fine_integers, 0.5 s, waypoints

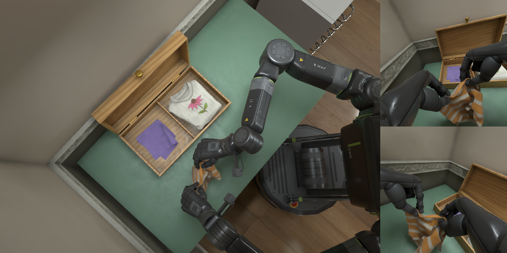R 604 -33 970, 16 38 -91, 96 -26 6, 0, tips 19 47 122, 24 59 126, 5 48 123, -10 43 56, -22 42 51. L 631 41 970, -13 -39 -91, -90 44 -6, 0, tips 15 -37 125, 24 -48 125, 6 -48 126, -10 -43 55, -22 -42 50. Base. Camera 654 6 2115, -1 -15 -99, -100 6 0
60396,-3346,96974,-22782,-17711,-5393,0,1934,4706,12158,2408,5881,12632,524,4802,12302,-1025,4302,5605,-2178,4223,5092,63107,4139,96984,14664,-23742,3861,0,1541,-3692,12517,2401,-4831,12511,624,-4781,12576,-979,-4291,5525,-2220,-4235,5030,0,0,0

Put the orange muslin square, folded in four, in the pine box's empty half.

60225,-3606,96905,-25317,-14685,-5834,0,1718,5491,11805,2175,4688,12188,595,4626,12157,-1036,4311,5596,-2117,4136,5073,64806,2849,96995,11270,-25326,3108,0,1653,-5751,11773,2082,-3947,12145,512,-3864,12082,-996,-4238,5557,-2173,-4198,5077,1,-2,-1
